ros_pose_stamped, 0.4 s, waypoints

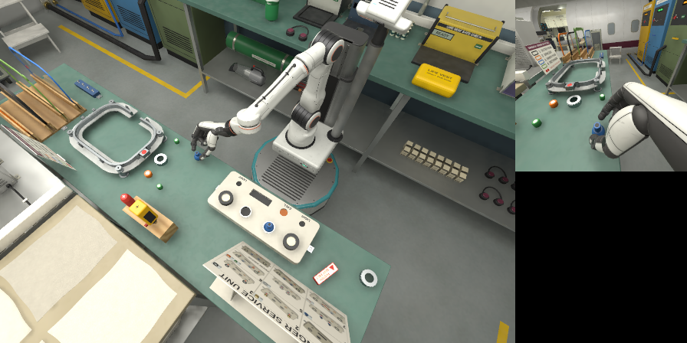R 560 -259 44, 62 -16 -77, -24 -97 1, 22, tips 22 36 176, 21 97 178, 9 61 105, -14 57 94, -30 55 85. Base. Camera 902 294 926, -41 -28 -87, -58 81 1
pose: {position: {x: 0.5598, y: -0.2591, z: 0.0442}, orientation: {x: 0.933, y: -0.115, z: 0.338, w: 0.045}}
gripper: {position: 0.0221}
thumb: {thumb_x: 0.0215, thumb_y: 0.0359, thumb_z: 0.1763}
index: {index_x: 0.0215, index_y: 0.0972, index_z: 0.1782}
middle: {middle_x: 0.0093, middle_y: 0.0614, middle_z: 0.1050}
ring: {ring_x: -0.0143, ring_y: 0.0574, ring_z: 0.0939}
little: {little_x: -0.0303, little_y: 0.0552, little_z: 0.0848}
base: {forward: 0.0000, left: 0.0000, turn_left: 0.000}

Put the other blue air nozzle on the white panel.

pose: {position: {x: 0.5622, y: -0.2601, z: 0.0417}, orientation: {x: 0.933, y: -0.115, z: 0.339, w: 0.045}}
gripper: {position: 0.0213}
thumb: {thumb_x: 0.0216, thumb_y: 0.0370, thumb_z: 0.1763}
index: {index_x: 0.0214, index_y: 0.0954, index_z: 0.1782}
middle: {middle_x: 0.0093, middle_y: 0.0616, middle_z: 0.1053}
ring: {ring_x: -0.0144, ring_y: 0.0572, ring_z: 0.0932}
little: {little_x: -0.0299, little_y: 0.0551, little_z: 0.0847}
base: {forward: 0.0000, left: 0.0001, turn_left: 0.000}
